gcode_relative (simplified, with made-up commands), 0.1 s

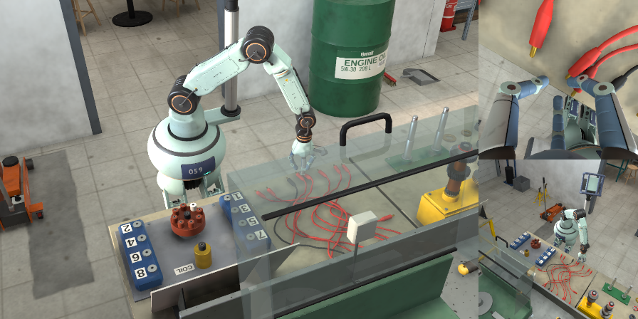R 228 391 15, 0 -1 -100, 10 -99 1, 35, tips 0 -26 147, 21 12 146, -22 13 146. Base. Camera 1617 -423 1280, -74 29 -60, 38 92 -3

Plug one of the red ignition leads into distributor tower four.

G91 G1 X0.9 Y2.6 Z-0.7 A0.0 B0.0 C0.0 S35.8
